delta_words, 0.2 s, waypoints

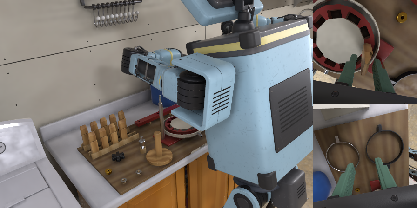R 355 421 1377, 0 100 -1, 64 -1 -77, 38. L 116 537 1165, 1 100 1, 55 -1 84, 30. Base. Camera 679, -3 42 91, 100 8 0

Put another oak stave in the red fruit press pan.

R right 0 L left 17 up 38 near 5 cw 5 open 4 B500500500
